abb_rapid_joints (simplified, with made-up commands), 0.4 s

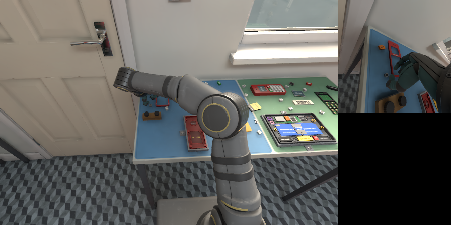R joints -1 39 51 79 -68 80 100, 532 205 825, 0 0 -100, 77 -64 0, 9, tips 14 24 90, 15 55 92, 5 36 62. Torso joints 356. Base. Head -3 48. Camera 19 155 1326, 67 -4 -74, -5 -100 0
MoveAbsJ [-0.7,39.5,50.6,79.5,-68.2,79.7,100.5], v10, fine, tool0;
g_MoveTo 9.3;
Set_thumb [14.4,24.0,90.2];
Set_index [14.8,55.4,91.9];
Set_middle [4.7,36.3,62.3];
Set_torso [355.7];
Set_base [0.0,0.0,0.0];
Set_head [-3.0,48.0];

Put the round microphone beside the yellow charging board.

MoveAbsJ [-0.8,39.9,50.4,79.7,-68.4,79.0,100.9], v10, fine, tool0;
Set_thumb [15.1,23.5,90.9];
Set_index [14.7,55.6,92.0];
Set_middle [4.7,36.3,62.5];
Set_base [0.0,0.1,0.0];
Set_head [-3.2,48.1];
